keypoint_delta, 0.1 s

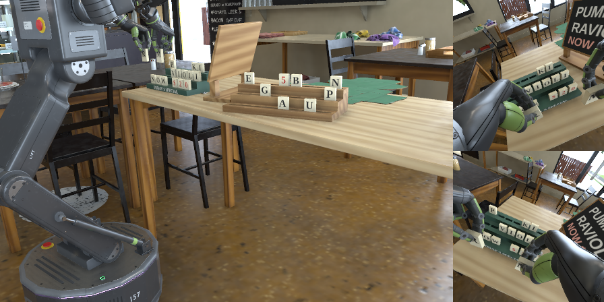R -277 151 1786, -22 94 25, 75 0 66, 7, tips 15 35 124, 24 57 125, 6 56 125, -10 43 56, -22 42 51. L -362 156 1903, 22 94 -25, -74 0 -67, 7, tips 15 -35 124, 23 -57 125, 6 -56 125, -10 -43 56, -22 -42 51. Base. Camera 1127, -1 32 95, 100 4 0

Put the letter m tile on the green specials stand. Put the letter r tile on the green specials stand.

R501500500504500505494500496t500517494i498492497m499490495r500500500l500500500 L501500500504500505494500496t500482494i499508497m499511494r499500501l500500500 B507528500
